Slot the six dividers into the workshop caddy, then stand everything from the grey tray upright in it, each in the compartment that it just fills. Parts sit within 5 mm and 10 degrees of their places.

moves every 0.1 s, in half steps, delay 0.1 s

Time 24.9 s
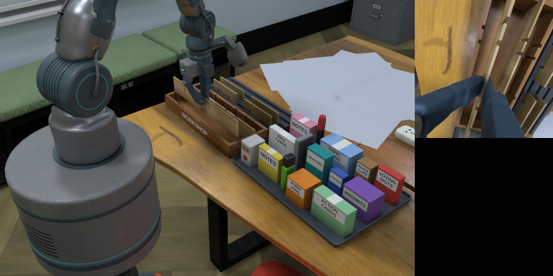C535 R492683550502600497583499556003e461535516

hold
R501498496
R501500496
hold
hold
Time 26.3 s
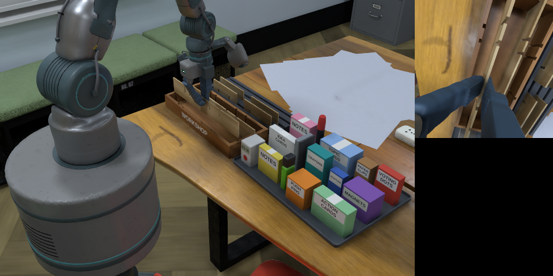C535 R492684550503600498582499557003e462536517

R496510501
R496508501
R498506501
R499504498
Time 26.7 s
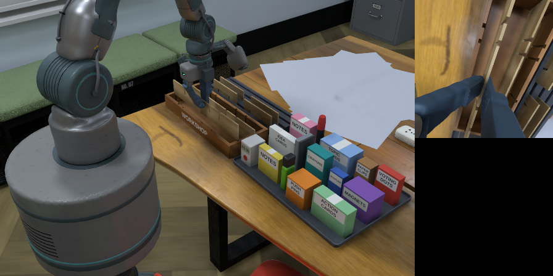C535 R492686550502600498582499557003e462537518

R501506497503500501500
R501508497
R499510498503500501500
R499510498
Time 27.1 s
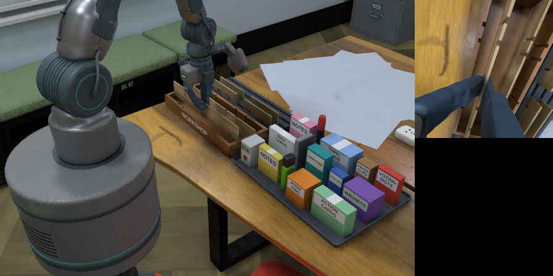C535 R492688550502600499582499557003e464538519

R499510498
R500508500
R498508501
R498510501
